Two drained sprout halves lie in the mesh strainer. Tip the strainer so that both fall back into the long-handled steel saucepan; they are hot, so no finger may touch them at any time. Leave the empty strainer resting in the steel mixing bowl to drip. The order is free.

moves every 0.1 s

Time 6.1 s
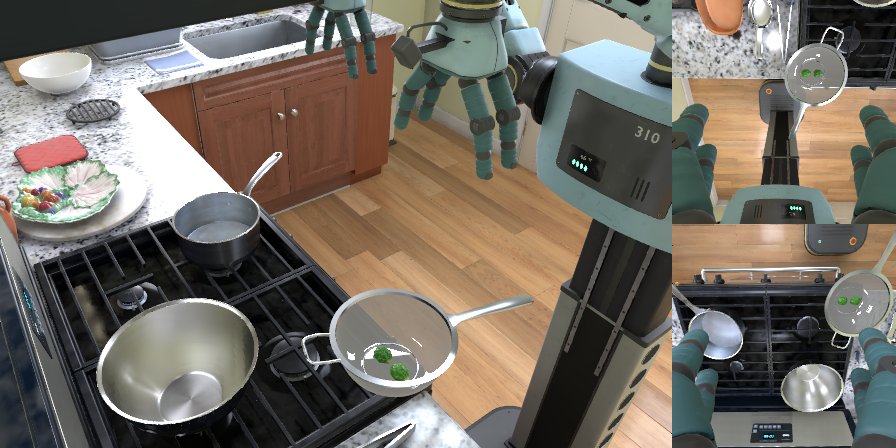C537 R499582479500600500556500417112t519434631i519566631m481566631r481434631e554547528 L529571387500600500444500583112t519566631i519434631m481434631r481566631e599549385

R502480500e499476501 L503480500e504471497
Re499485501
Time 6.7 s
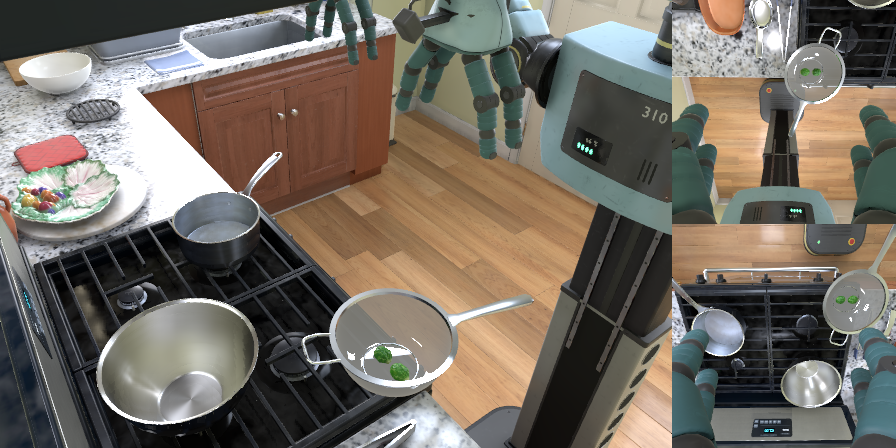C537 R499578478500600500556500417112t519434631i519566631m481566631r481434631e554541529 L529566387500600500444500583112t519566631i519434631m481434631r481566631e600542384

hold
hold
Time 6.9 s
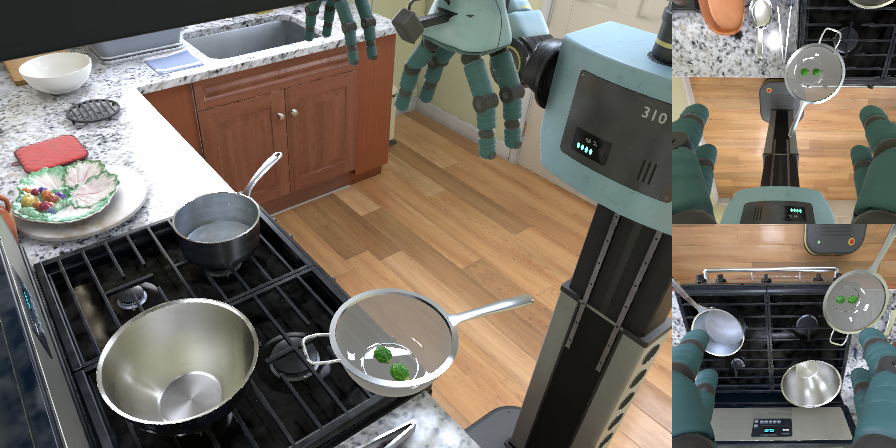C537 R499578478500600500556500417112t519434631i519566631m481566631r481434631e554541529 L529566387500600500444500583112t519566631i519434631m481434631r481566631e600542384

R504505497499500500500t500511500i500490500m500490500r500510500
R505513494497501499500t500512500i500488500m500488500r500512500
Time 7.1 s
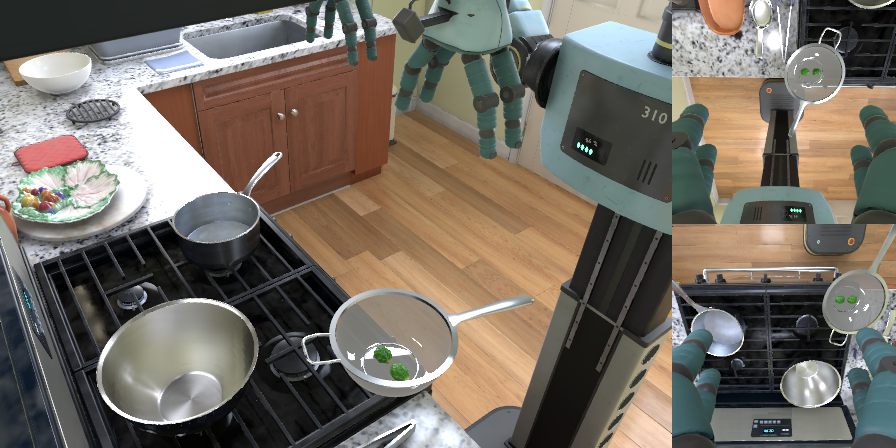C537 R499579478500600499556499417104t519441632i519561632m481561632r481439632e554541529 L529566387500600500444500583112t519566631i519434631m481434631r481566631e600541384

R508524489492502496500t500511500i500489500m500489500r500511500
R512534487488504494500t500511499i500490499m500490499r500510499
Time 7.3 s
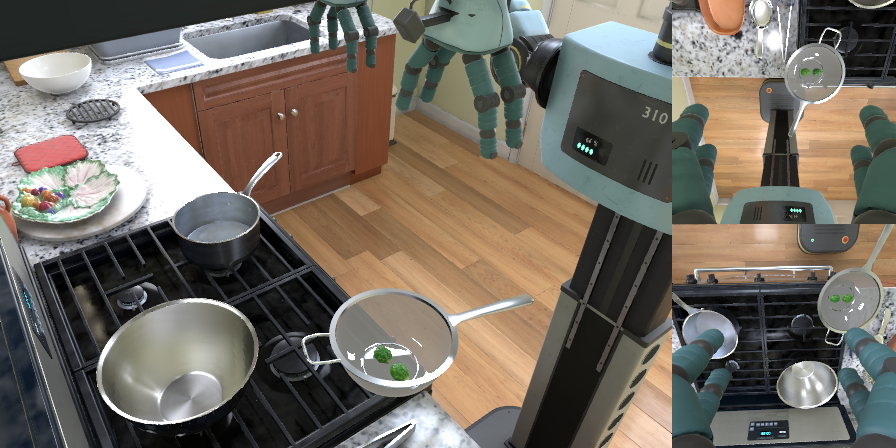C537 R500583476502600495555495417091t519447631i519554632m481554632r481446632e553542530 L530566387500600500444500583112t519566631i519434631m481434631r481566631e600542384

R516541485484505492500t500511500i500490500m500490500r500510500
R520546485482506491500t500511500i500489500m500489500r500511500
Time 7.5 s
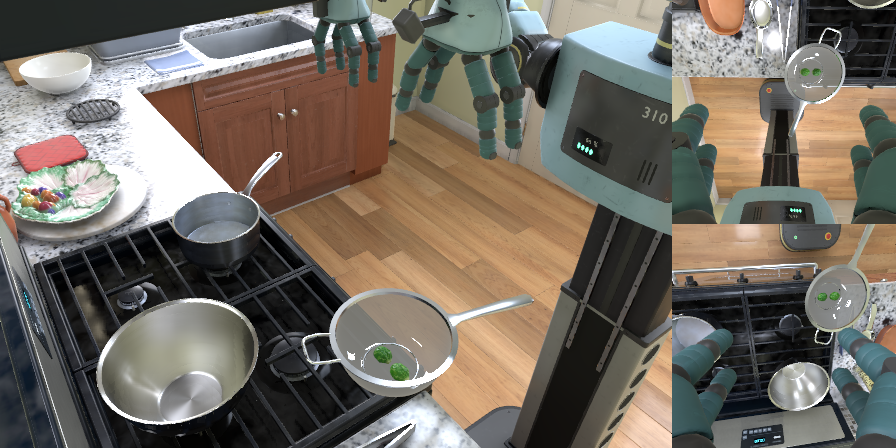C537 R502590474507599486552485416077t519455631i519548631m481548631r481452631e552546534 L529566387500600500444500583112t519566631i519434631m481434631r481566631e600542384

R524549484481506491500t500505500i500489500m500489500r500511500
R528550484481506490500t500504500i500496500m500496500r500504500
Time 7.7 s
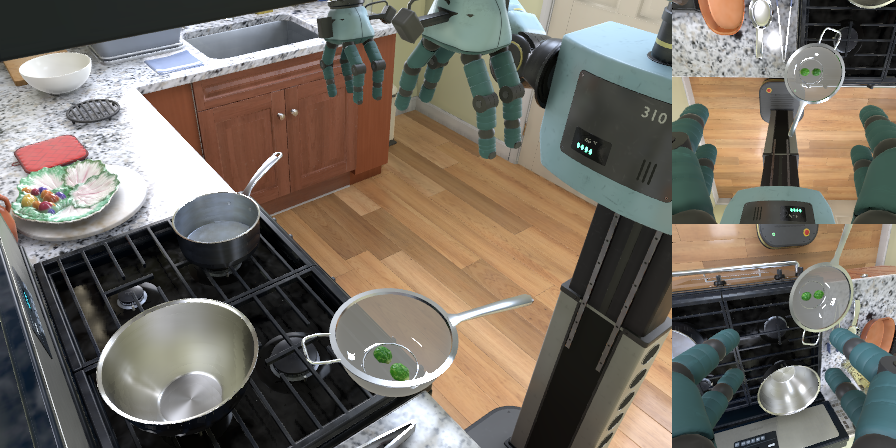C537 R506598471511596475548473416067t519458631i519542631m481542631r481458631e552553539 L529566387500600500444500583112t519566631i519434631m481434631r481566631e600542384

R531551482481505491500t500504500i500496500m500496500r500504500
R533552482482505491500t500504500i500495500m500495500r500505500
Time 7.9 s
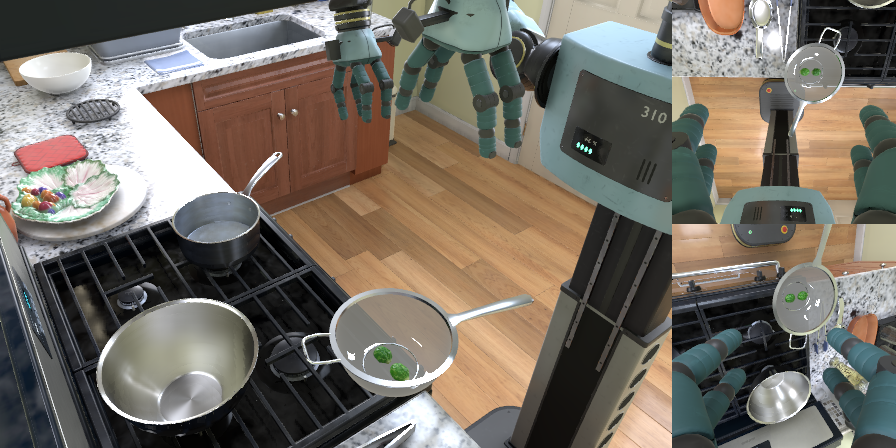C537 R510607468515592465544462418064t519461631i519541631m481541631r481459631e553560544 L529566387500600500444500583112t519566631i519434631m481434631r481566631e600541384

R534553482482505491500t500513498i500480497m500480497r500520497
R535553483483505491500t500505499i500493499m500493499r500507499
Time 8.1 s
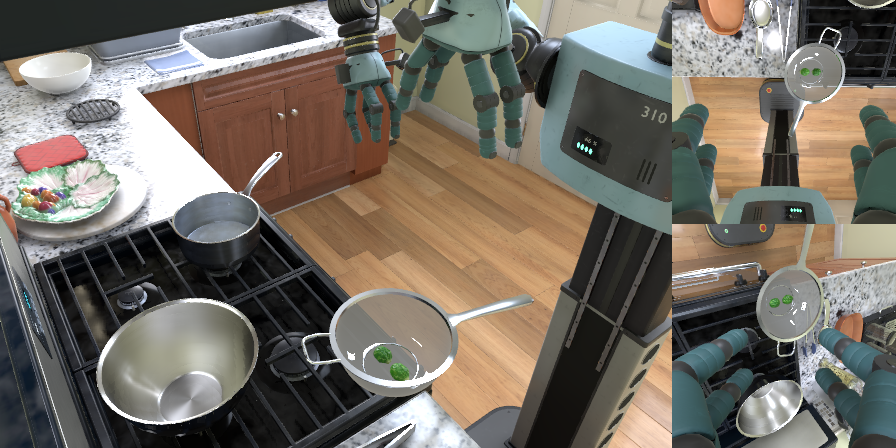C537 R514613466517589458540454421054t519465631i519535631m481535631r481465631e555563547 L529566387500600500444500583112t519566631i519434631m481434631r481566631e600542384

R536553484483505491500t500497500i500503500m500503500r500497500
R537553485483506491500i500509501m500509501r500491501
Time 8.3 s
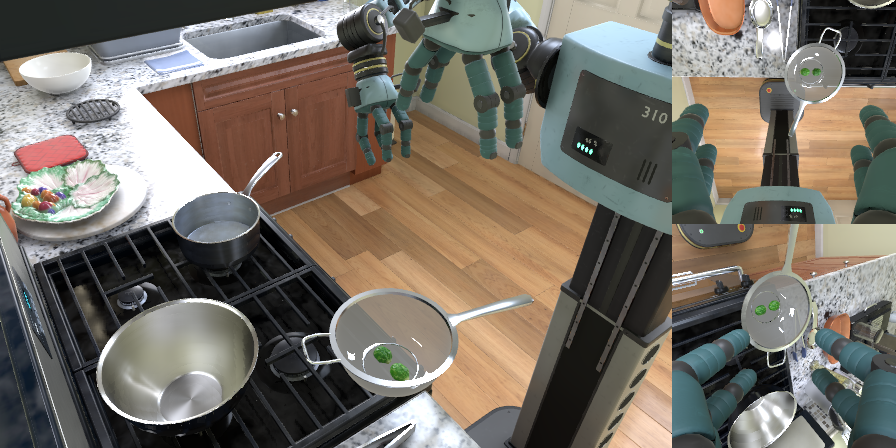C537 R521624462521582447535442426053t519465631i519533631m481533631r481467631e558565549 L530566387500600500444500583112t519566631i519434631m481434631r481566631e600542384

R538552485483506491500
R538552486483506492500
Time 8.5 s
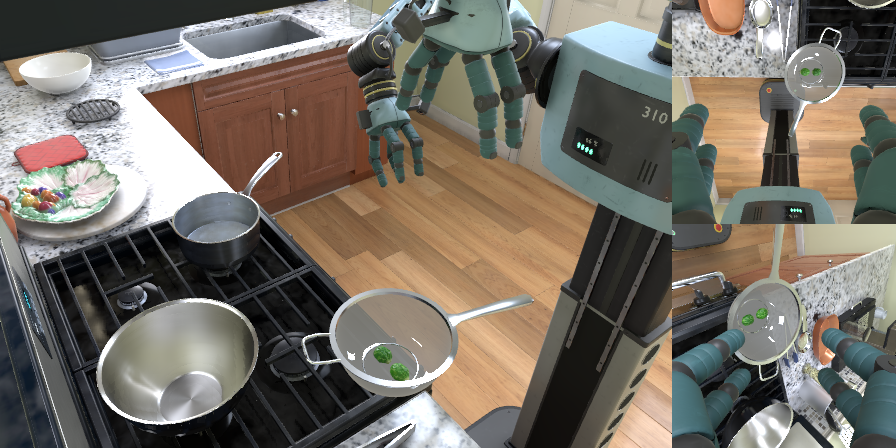C537 R527633459524575438529434431059t519462631i519537631m481537631r481463631e559565550 L530566387500600500444500583112t519566631i519434631m481434631r481566631e600542384

R539551485484506492500
R540551485484505492500
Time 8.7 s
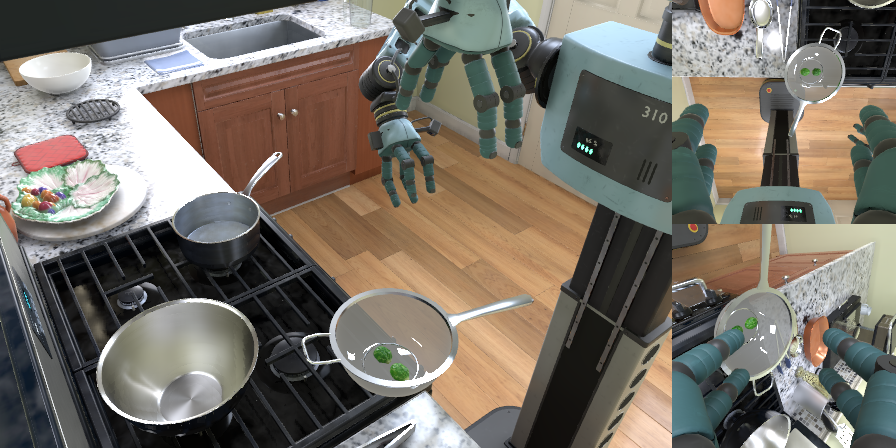C537 R532639457524569432525428436060t519462631i519538631m481538631r481462631e559568550 L530566387500600500444500583112t519566631i519434631m481434631r481566631e600542384

R540551485484505492500
R541550485484506492500
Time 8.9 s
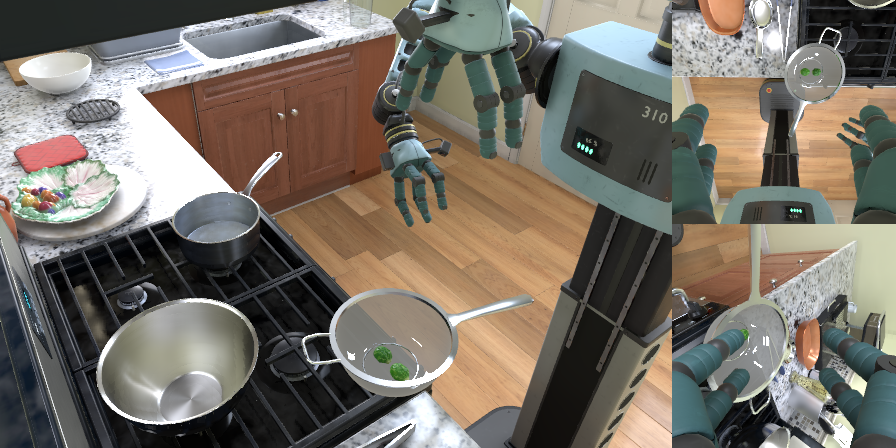C537 R539649454526559423519419445060t519462631i519538631m481538631r481462631e557572551 L530566387500600500444500583112t519566631i519434631m481434631r481566631e600542384

R542549485484506491500
R543548485484506491500
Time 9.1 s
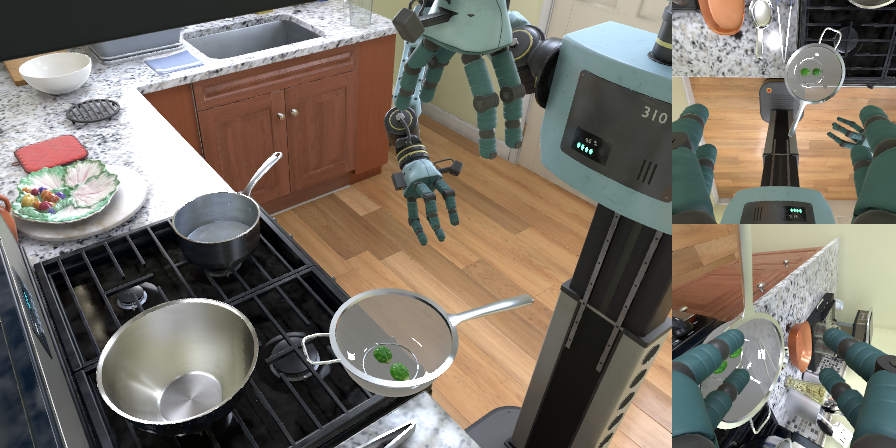C537 R546657451526549417512413452060t519462631i519538631m481538631r481462631e554578551 L529566387500600500444500583112t519566631i519434631m481434631r481566631e600542384

R544547485487504493500
R544544485490503495500
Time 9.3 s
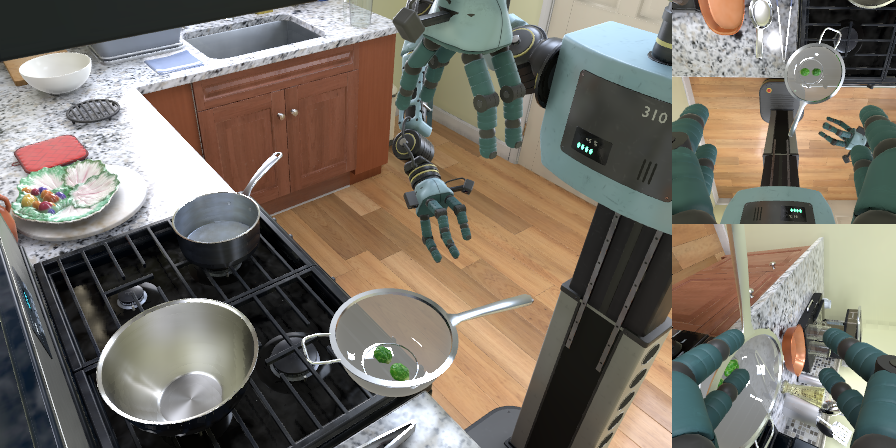C537 R552664448525540412507409460060t519462631i519538631m481538631r481462631e550586550 L530566387500600500444500583112t519566631i519434631m481434631r481566631e600542384

R538536487
R529527491
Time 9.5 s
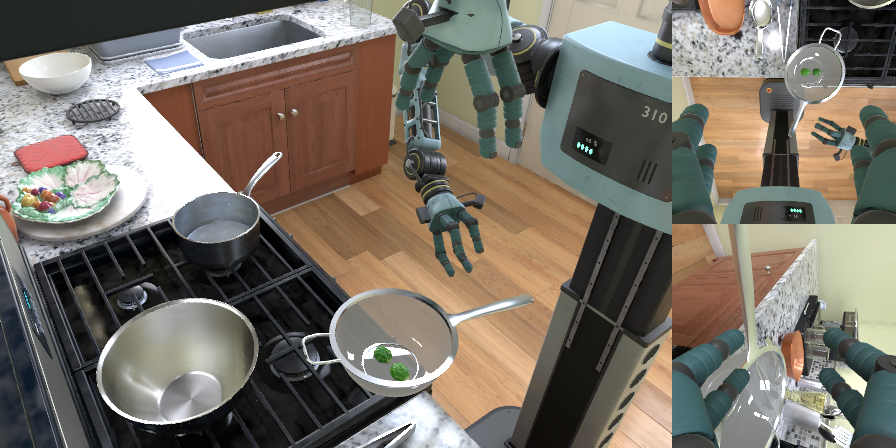C537 R558669446525537411505407463060t519462631i519538631m481538631r481462631e545592548 L529566387500600500444500583112t519566631i519434631m481434631r481566631e600542384

R519516495
hold
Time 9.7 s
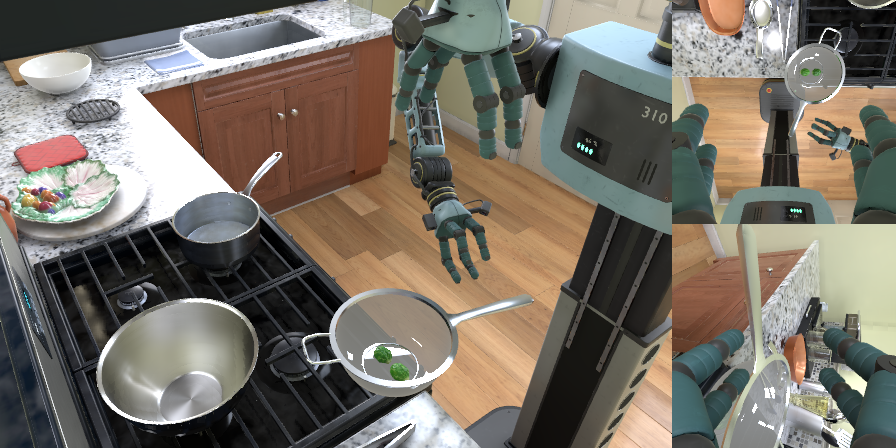C537 R560672445525537411505407463060t519462631i519538631m481538631r481462631e543595546 L529566387500600500444500583112t519566631i519434631m481434631r481566631e600542384

hold
hold
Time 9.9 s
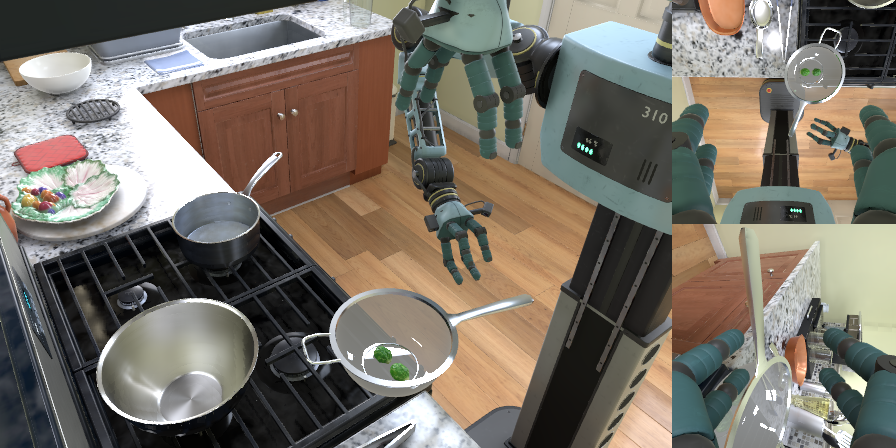C537 R561673445525538411505407462060t519462631i519538631m481538631r481462631e542596545 L530566387500600500444500583112t519566631i519434631m481434631r481566631e600542384

hold
hold
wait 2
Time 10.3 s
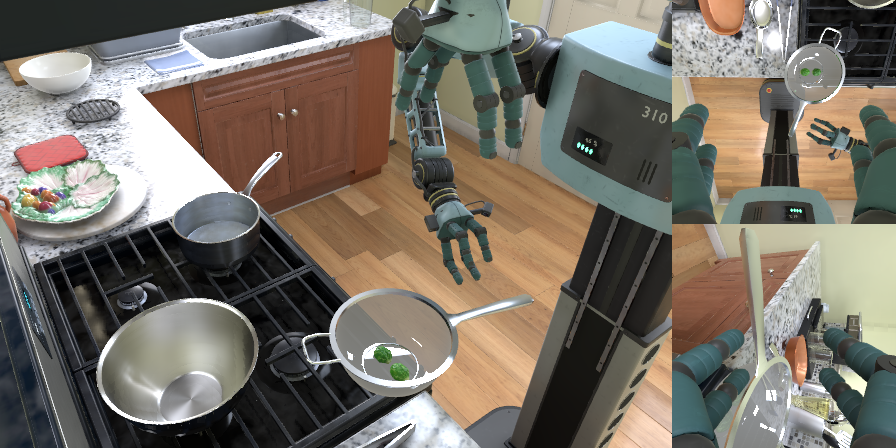C537 R561673445525538411505408462060t519462631i519538631m481538631r481462631e542596545 L529566387500600500444500583112t519566631i519434631m481434631r481566631e600542384

R502499498
hold
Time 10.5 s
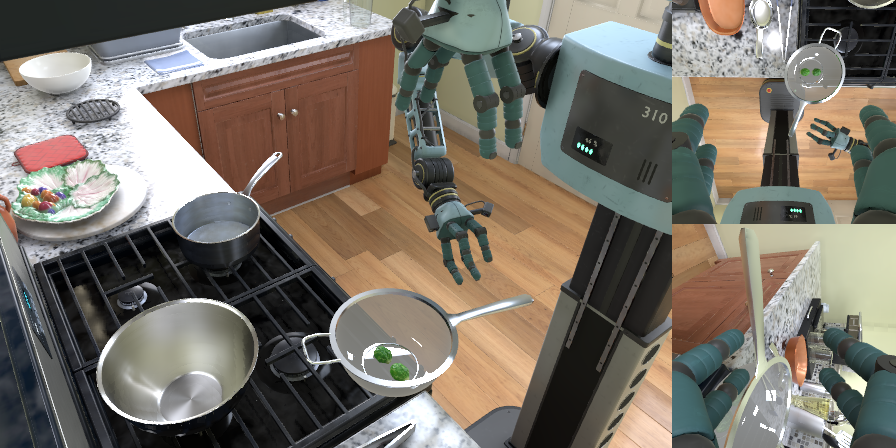C537 R561672445525538411505408462060t519462631i519538631m481538631r481462631e542596545 L529566387500600500444500583112t519566631i519434631m481434631r481566631e600542384

R503499499
hold
hold
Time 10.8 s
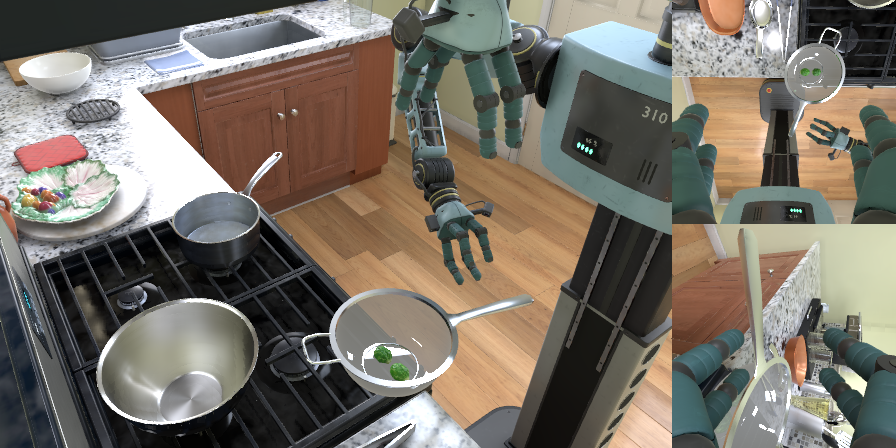C537 R561672444525538411505407462060t519462631i519538631m481538631r481462631e542596545 L529566387500600500444500583112t519566631i519434631m481434631r481566631e600542384

hold
R501506499498500499500t500505500i500495500m500495500r500505500
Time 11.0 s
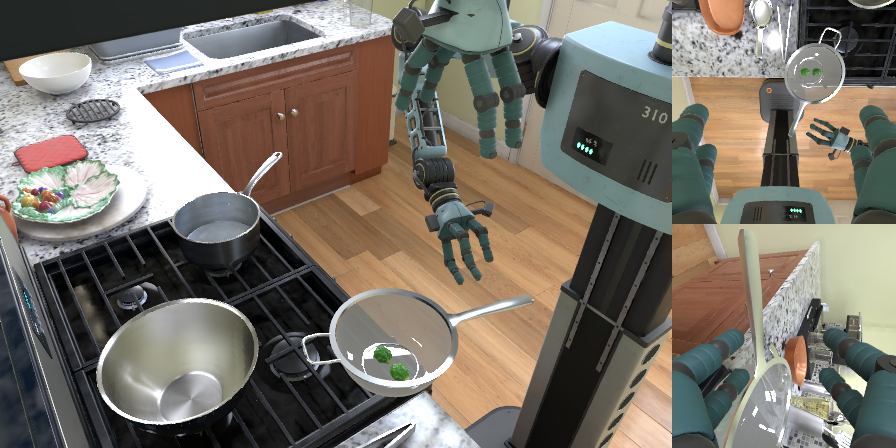C537 R561672445525538411505407462060t519462631i519538631m481538631r481462631e542596545 L529566387500600500444500583112t519566631i519434631m481434631r481566631e600542384

R501513499495500498500
R501520497490500497500t500505500i500495500m500495500r500505500
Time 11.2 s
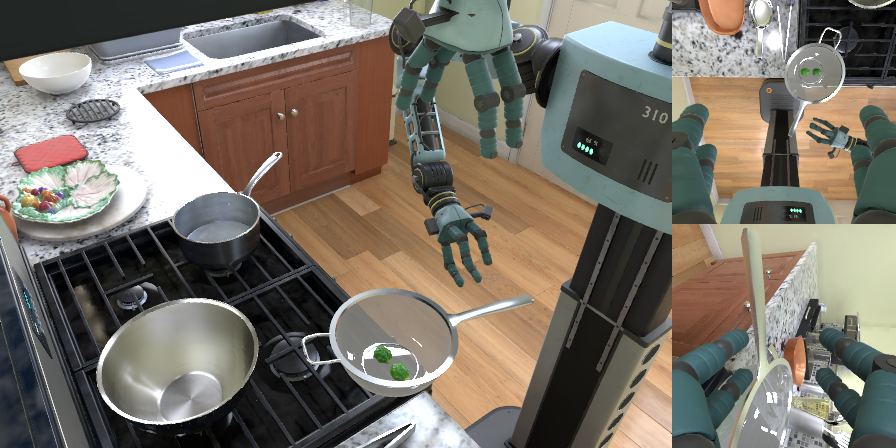C537 R562675444526534410504406465052t519466631i519534631m481534631r481466631e541597544 L530566387500600500444500583112t519566631i519434631m481434631r481566631e600542384

R502524496485500496500t500505500i500495500m500495500r500505500
R502525493482501495500t500505500i500495500m500495500r500505500
